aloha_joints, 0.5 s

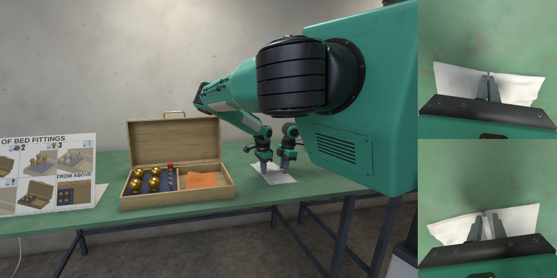R joints 82 40 -119 102 75 -52 -10, 531 -200 16, 3 9 -100, -97 22 -1, 23. L joints 81 -1 -119 73 92 -55 -28, 559 -101 15, -2 -10 -99, 97 -22 0, 3. Torso joints 720. Base. Camera -212 520 494, 88 -37 -30, -39 -92 -2
[1.417, -0.014, -2.077, 1.275, 1.608, -0.953, -0.489, 0.03, 1.430, 0.706, -2.083, 1.772, 1.314, -0.914, -0.180, 0.21, 0.720, 0.000, 0.000, 0.000]

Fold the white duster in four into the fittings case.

[1.413, -0.015, -2.077, 1.270, 1.609, -0.954, -0.494, 0.00, 1.423, 0.703, -2.083, 1.767, 1.310, -0.910, -0.178, 0.08, 0.720, 0.000, 0.000, 0.000]
